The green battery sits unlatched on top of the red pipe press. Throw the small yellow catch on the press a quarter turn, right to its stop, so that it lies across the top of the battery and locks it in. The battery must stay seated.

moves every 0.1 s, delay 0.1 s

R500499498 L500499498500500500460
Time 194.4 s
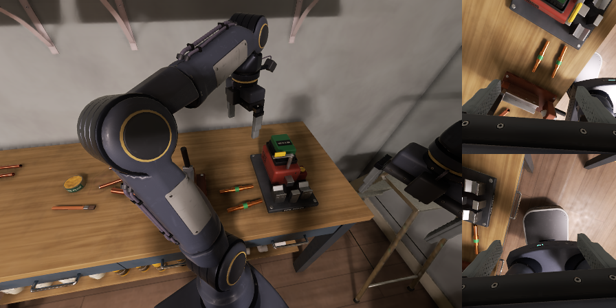C545 R578583297500600500554500416110e567537220 L507582364500600500554500416110e467537299

L507501494503497498460
L520504488507492494460
L530507481509489491500
L537510477509488490460
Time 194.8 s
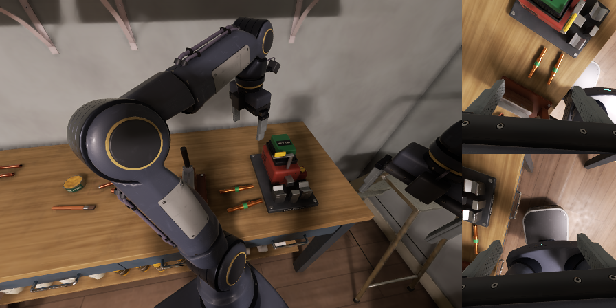C545 R578583297500600500554500416110e567537220 L513583361505600506561502421092e465537296

L540512477509487490460
R499500499 L540514479510488491460
L539516482510488491460
L537518487509488490460
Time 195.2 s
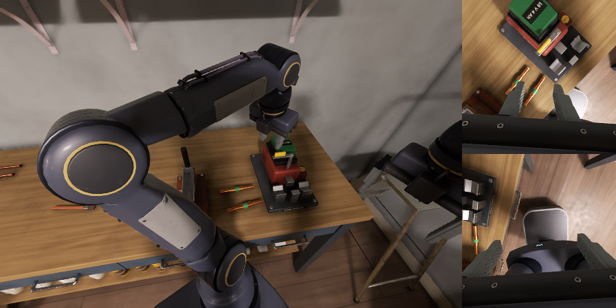C545 R578583297500600500554500416110e567537220 L530589353516596523575504434034e460538290

L528519496509488490500
L518519507510488490500
L509513509507491493500
L503505504503496497500
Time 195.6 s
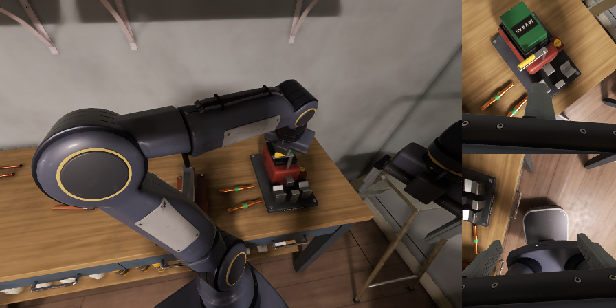C545 R578583297500600500554500416110e567537220 L541598353523589539586501448000e461538290

L500500500501499499500
hold
L499499499
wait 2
L499499498
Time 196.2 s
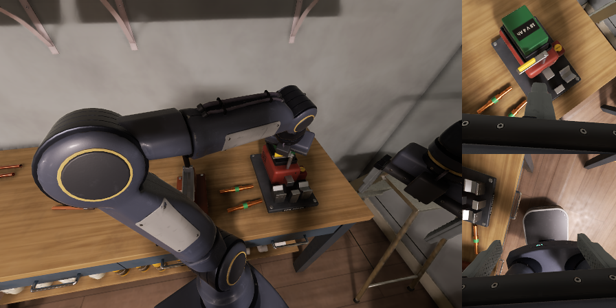C545 R578583297500600500554500416110e567537220 L541598353523588541587500450000e461538289

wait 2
L499501500
L499512504
L498524508
L498530510
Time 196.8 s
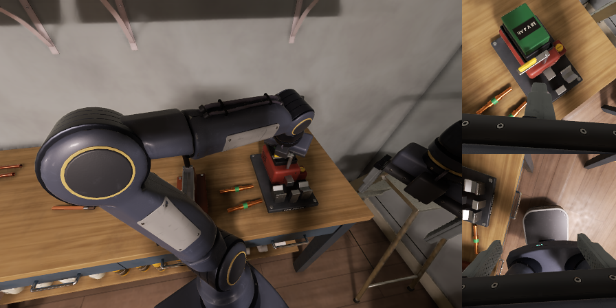C545 R578583297500600500554500416110e567537220 L541602355523588541587500450000e462537290

L498530511
L498522513
L496513515
L496505514
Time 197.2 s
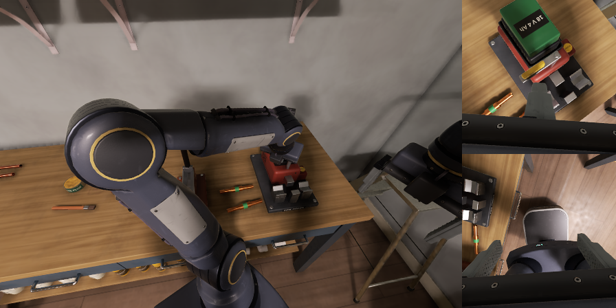C545 R578583297500600500554500416110e567537220 L540613361523588541587500450000e465537294

L497501514
L499499518
L500499525
L504499523
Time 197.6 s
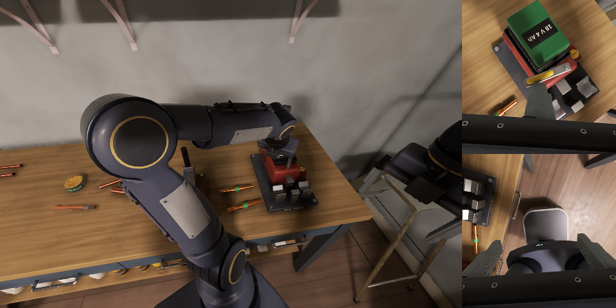C545 R578583297500600500554500416110e567537221 L540614368523588540587500450000e467536298

L507499520
L509499516
L510499513
L511499510
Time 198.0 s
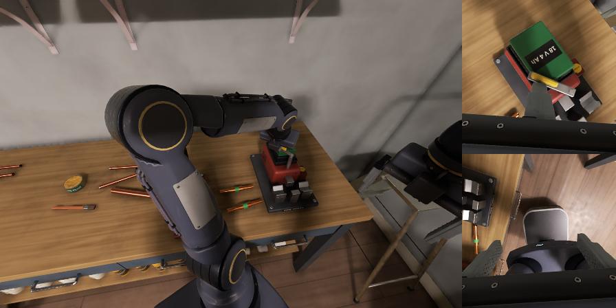C545 R578583297500600500554500416110e567537220 L543614376523588540587500450000e471536305

L511499508
L510498505
L509498502
L505499500
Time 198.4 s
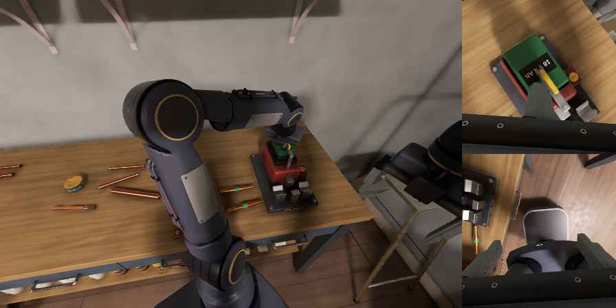C545 R578583297500600500554500416110e567537220 L547614380523588541587500450000e474537310

hold
hold
L492490495500500499540
L482478490500500499540
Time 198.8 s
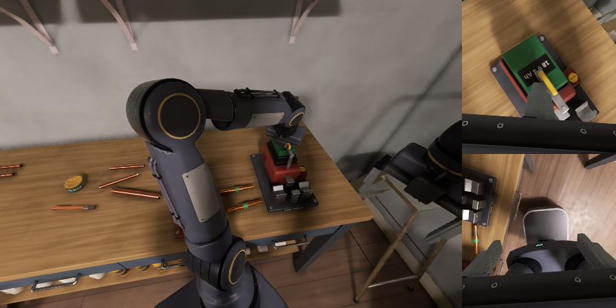C545 R578583297500600500554500416110e567537220 L548614380523589540587500450000e475537311

L477464483501500500540
L478456480500500500540
L482456480500500500540
L487464483500500500535
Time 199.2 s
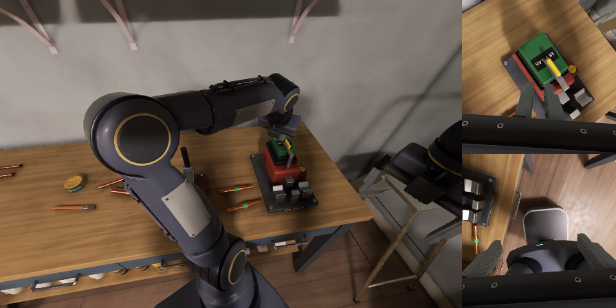C545 R578583297500600500554500416110e567537220 L539598373524588541587500450022e468536299

L493478489
hold
L499499499
hold
